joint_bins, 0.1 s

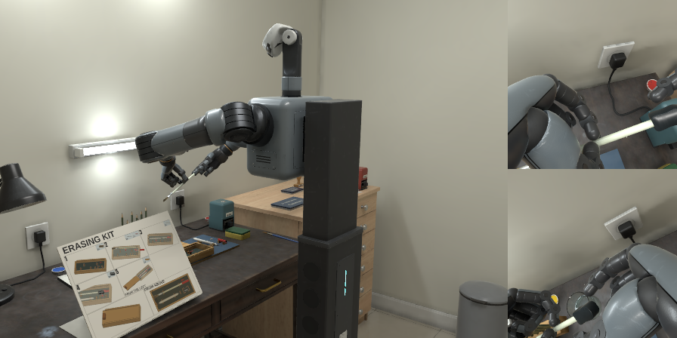R joints 26 50 -28 107 65 -56 90, 620 -126 292, -1 89 -46, 80 -27 -54, 26, tips 16 17 123, 26 75 125, 6 44 75, -13 40 67. L joints 63 39 -69 88 73 -51 78, 623 -45 250, -34 -58 -74, -91 2 41, 0, tips 17 -35 108, 24 -52 110, 6 -45 63, -14 -43 56. Torso joints 755. Base. Camera -901 1301 696, 64 -75 -19, -76 -65 0

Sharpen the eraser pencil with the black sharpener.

124 130 128 126 143 149 89 68 128 128 128 128 128 128 128 128 128 128 128 128 128 128 128 128 128 128 128 1 128 128 128 128 128 128 128 128 128 128 128 128 127 128 128 128
